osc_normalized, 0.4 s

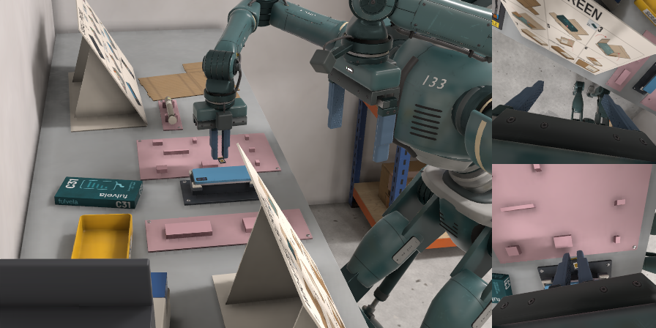R 422 -263 829, -1 -1 -100, -99 16 0, 13. L 442 273 1113, 0 0 -100, 0 -100 0, 110. Base. Camera 1015 1062 1570, -39 -79 -47, -90 43 2

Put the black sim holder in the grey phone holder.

[-0.112, 0.150, -0.004, -0.009, -0.011, -0.143, 0.81, 0.000, 0.000, 0.000, 0.000, 0.000, 0.000, -1.00, 0.000, 0.000, 0.000]
